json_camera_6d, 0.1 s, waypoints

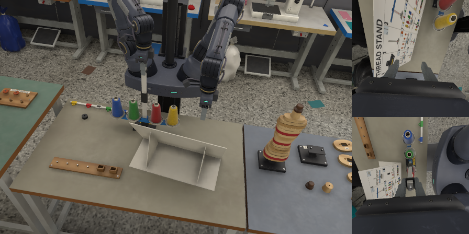R -146 -212 1235, -7 71 70, 14 -69 72, 21. L 118 -22 1150, -6 71 70, 14 -69 71, 60. Base. Camera 1099, 6 -71 -70
{"right": {"position": [-0.146, -0.212, 1.235], "rotation": [-0.988, -0.145, 0.052, 0.138, -0.685, 0.715], "gripper": 0.021}, "left": {"position": [0.118, -0.022, 1.150], "rotation": [-0.988, -0.143, 0.062, 0.144, -0.688, 0.711], "gripper": 0.060}, "base": [0.000, 0.000, 0.000]}

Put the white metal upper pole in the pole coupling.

{"right": {"position": [-0.146, -0.209, 1.237], "rotation": [-0.988, -0.144, 0.059, 0.142, -0.686, 0.714], "gripper": 0.000}, "left": {"position": [0.118, -0.023, 1.150], "rotation": [-0.988, -0.138, 0.064, 0.142, -0.688, 0.711], "gripper": 0.060}, "base": [0.000, 0.000, 0.000]}
